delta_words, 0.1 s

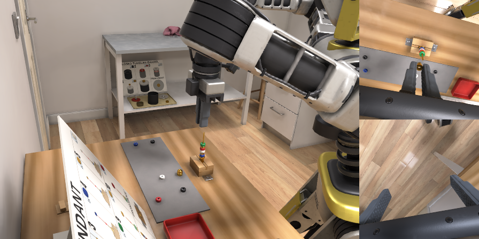R 223 298 1107, 0 100 0, -27 0 -96, 110. L 71 356 732, -1 100 -1, 38 0 -93, 11. Base. Camera 506, 2 44 90, 100 -4 0

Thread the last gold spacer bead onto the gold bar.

R down 1 L right 8 near 3 tipaway 0 close 11 B500500500
